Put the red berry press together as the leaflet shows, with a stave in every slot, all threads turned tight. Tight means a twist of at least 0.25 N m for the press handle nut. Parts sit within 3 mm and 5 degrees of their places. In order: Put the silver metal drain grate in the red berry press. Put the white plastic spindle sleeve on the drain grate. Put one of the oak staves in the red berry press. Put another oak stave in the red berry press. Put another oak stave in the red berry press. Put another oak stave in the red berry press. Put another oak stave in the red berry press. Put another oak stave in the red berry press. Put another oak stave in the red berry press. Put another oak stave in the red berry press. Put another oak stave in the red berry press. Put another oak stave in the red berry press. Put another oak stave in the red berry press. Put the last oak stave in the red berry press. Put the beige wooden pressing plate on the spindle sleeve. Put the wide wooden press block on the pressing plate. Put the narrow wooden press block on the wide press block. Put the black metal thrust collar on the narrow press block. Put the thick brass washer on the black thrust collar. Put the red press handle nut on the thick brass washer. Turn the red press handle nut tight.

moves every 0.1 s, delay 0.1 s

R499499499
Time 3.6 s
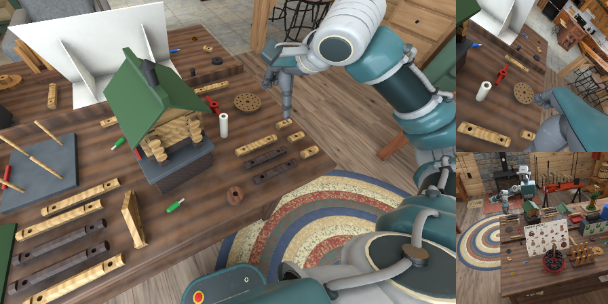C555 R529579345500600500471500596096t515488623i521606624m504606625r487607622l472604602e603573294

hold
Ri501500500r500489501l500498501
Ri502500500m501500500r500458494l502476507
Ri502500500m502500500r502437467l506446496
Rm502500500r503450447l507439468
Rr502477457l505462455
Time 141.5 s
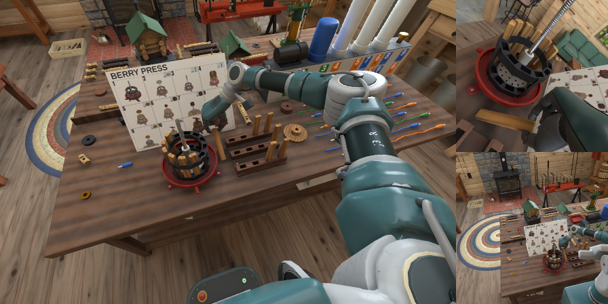C555 R487636369500600500405500468010t515529624i515564626m506544572r490540564l478539558e562565324

R502475490
R502476489
R502477490
R502480491
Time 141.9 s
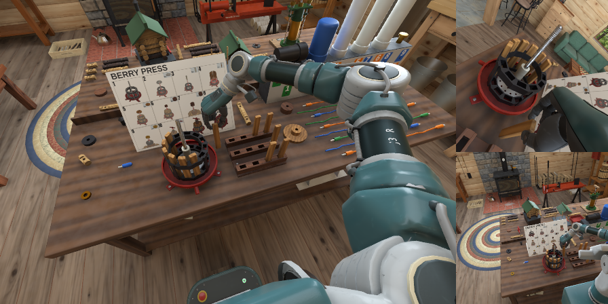C555 R488626366500600500405500467010t515529624i515564626m506544572r490540564l478539558e567560322

R501487494
hold
hold
hold
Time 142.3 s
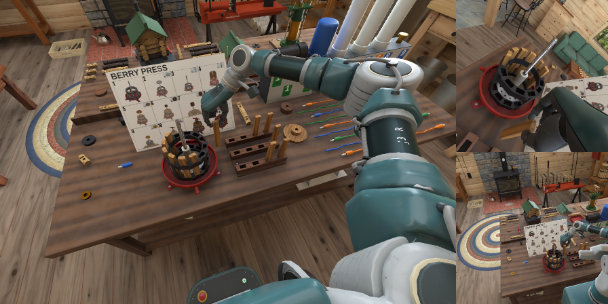C555 R488622364500600500405500468010t515529624i515564626m506544572r490540564l478539558e570558322

Rt501505499i500497499
Rt502509498i501492498m500500498r500501498l501501498
Rt502511497i502491497m500500497r500500497
Ri501490497m500500497r500500497l501501498
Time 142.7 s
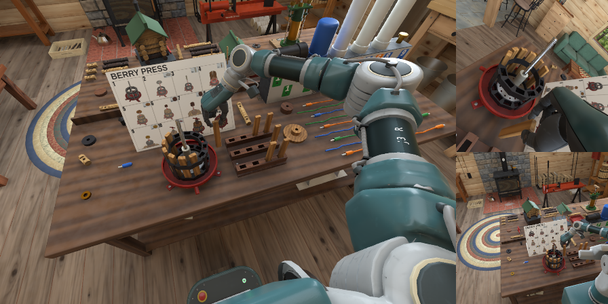C555 R488622364500600500405500467008t516530624i515563625m506544571r490541562l479540556e570558322

Rm500500497r500500497l500500498
Rm500500497l500500498
R499497499t500510497m500500497r500501497l500500498e499495500
R499486499501502500500
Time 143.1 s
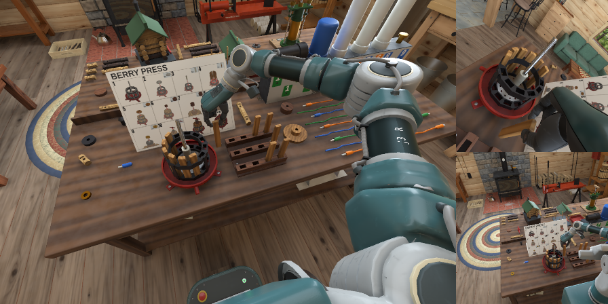C555 R488622364500600500405500467008t516531624i515563625m506544567r490541559l479540554e570558322

R499471498502504501500m500500497r499501498l500501498
R499459497502506501500
R496451496503508501500
R487450493503508501500m500501499r500501499l500501499e506475495
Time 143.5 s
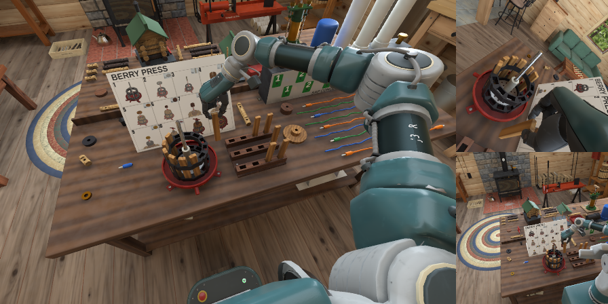C555 R488610364499600503404500474008t516531624i515563625m507544564r490542557l478541552e572553320

R477454490503508502500e498474498
R467462486503508501500
R460470484503508501500
R456479482503508501500
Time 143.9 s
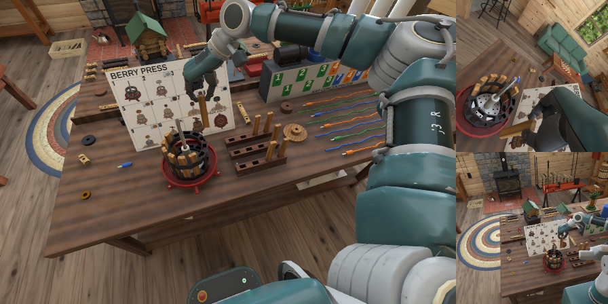C555 R478591360498600508401499486008t516531624i515563625m507545563r490542556l478542551e572541320

R458488483503508502500e479484505
R473504488502506501500
R489516495501503501500
R499516498
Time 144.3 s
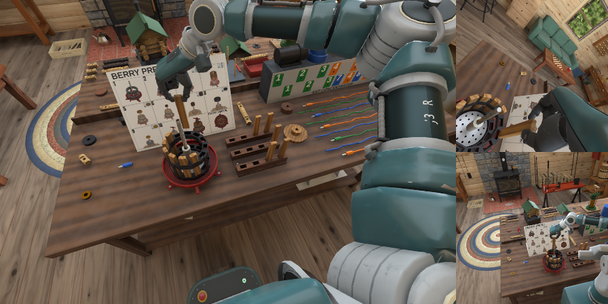C555 R464589355498599511400499495008t516531624i515563625m507545563r490542556l478542551e565535322

hold
hold
hold
hold
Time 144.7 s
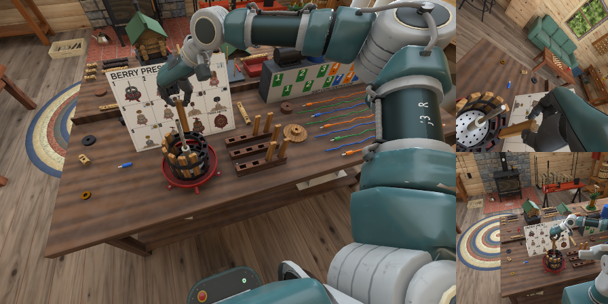C555 R464592355497599511400498495008t516531624i515563625m507545563r490542556l478542551e565537322

hold
R499503499
R499506499
R499507499
R499506499
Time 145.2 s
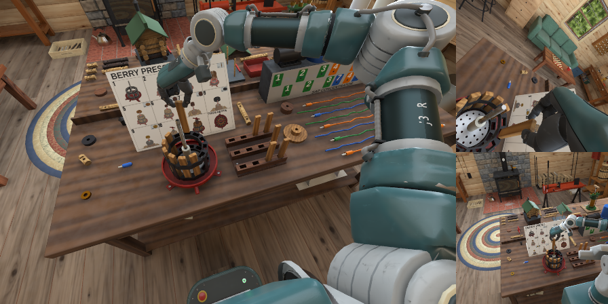C555 R464593355497599511400498495008t516531624i515563625m507545563r490542556l478542551e565538322

R499506499
R499505499501500500500
R499503499
R500501498
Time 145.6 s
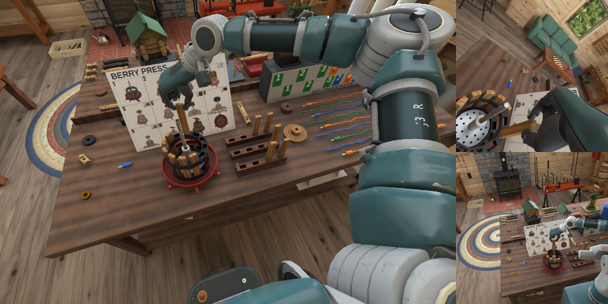C555 R464596356497599511400497495008t515531624i515563625m507545563r490542556l478542551e564539322

hold
hold
R500510498
R500522498501499501500e501509501
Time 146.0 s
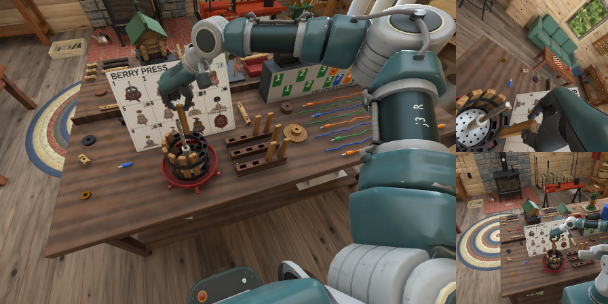C555 R464596356497599512400497495008t516531624i515563625m507545563r490542556l478542551e565539322

R500530498
R500530498
R500527498
R499523498
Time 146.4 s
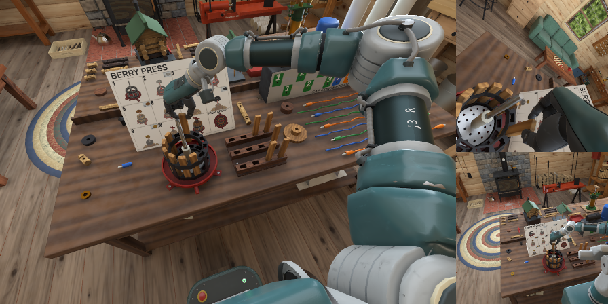C555 R464607355496599512400497494008t516531624i515563625m507545563r490542556l478542551e565543323

R499517499
R499514499t500507498i501493498
R499511499t500502499i500497499
R499509498t500499500i500501500e498504501
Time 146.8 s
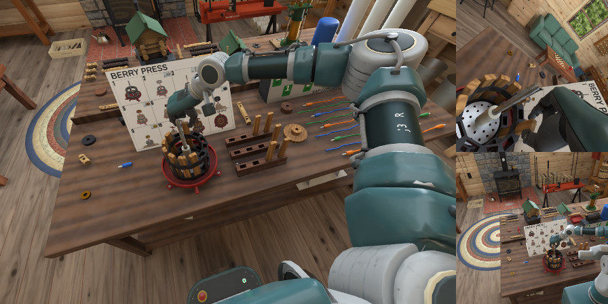C555 R464615355496599512400497494009t515531624i515563625m507545563r490542556l478542551e564548324

R500505498t500499500i500501500e497499501
R500502498t500499500i500502500e500500500
Rt500498500i500502500
Rt500497500i500503500
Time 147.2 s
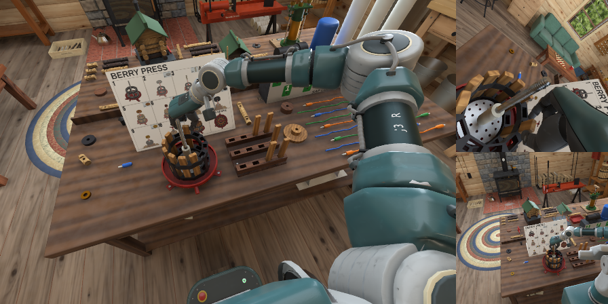C555 R464618355496599512400497494011t515529624i515565625m507545563r490542556l478542551e564548324

R499497499t501500500i500501500m500500502r500499502l500499501
R499487499500501500500t500501500m500499507r500497503l501498505
R501475499500504500500t500501500i500499500m500498507r500499506l500499503
R509472502499510500500m500499506r500499504l501498505
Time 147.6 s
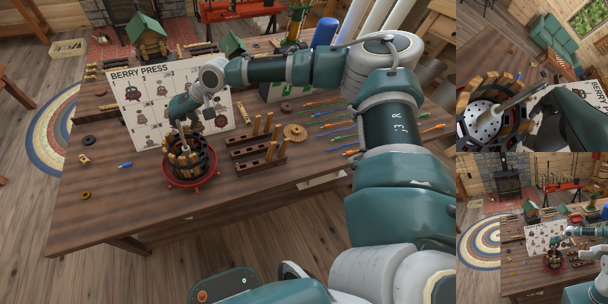C555 R464616355496599512400496495013t516528624i515567625m507545566r490541558l478541553e564547324

R518477505498515500500m500501503r500500503l500499504
R526488508498518501500m500500502r500500502e522485489
R530497509499519501500m500500502r500500502l500500502e523488488
R532503510498519500500r500500502e523492488
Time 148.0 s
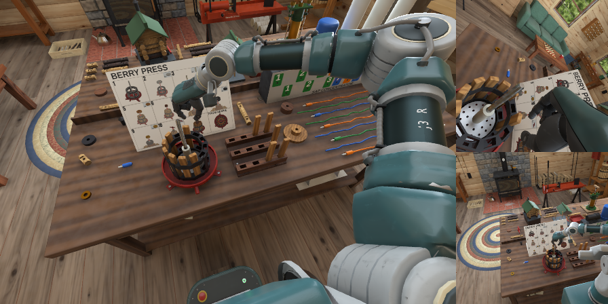C555 R471607358497599511401496514012t515528624i515567625m507544571r490540563l478539558e570540320

R533504510498519500500m499500502r500500502l501500501e522495488
R533504510498519500500r500500502e521497488
R533503510499518500500m500500501e520499488
R532503510498518500500e520501488
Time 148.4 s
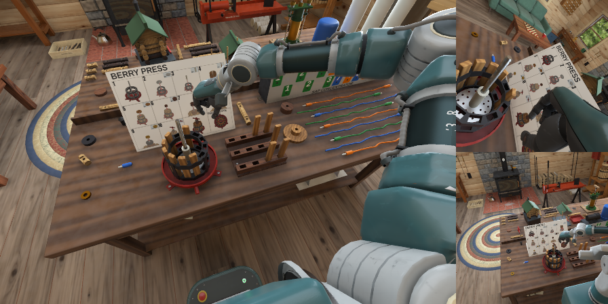C555 R485609362499600509409496541012t515528624i515566625m506543574r490540565l479539559e579538315

R532503511498519501500e519502488
R533503511498519501500e516502489
R533503510499519500500
R533503510499519500500
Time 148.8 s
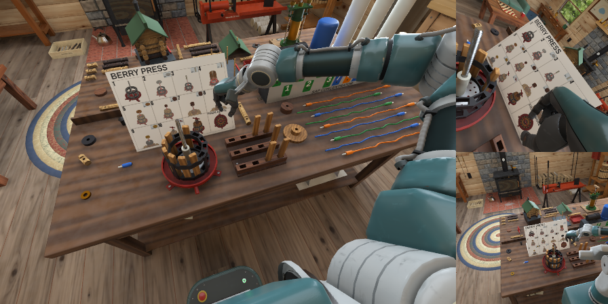C555 R499610367500600506423496564012t515528624i515566625m507543574r490540566l479539559e587538310

R533504510498519500500
R533504511498519500500
R532503511499518500500
R532504510499518500500
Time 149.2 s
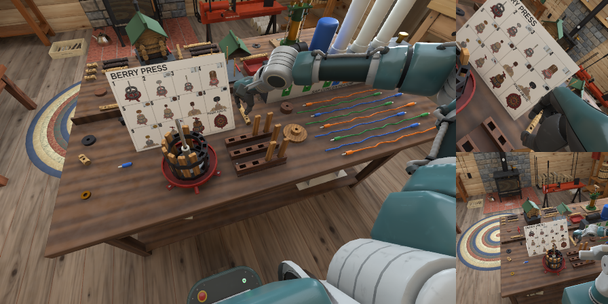C555 R513612372501600503444498583012t515528624i515566625m507543574r490540566l479539559e593540305

R530508509498518500500e511511492
R521515506498515500500
R510519503499511500500
R502513501500506500500
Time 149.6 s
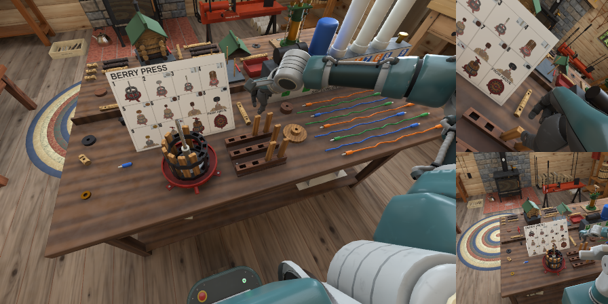C555 R525616376500600501466500594012t515528624i515566625m507543574r490540566l479539559e597544303

R500505499
hold
hold
hold
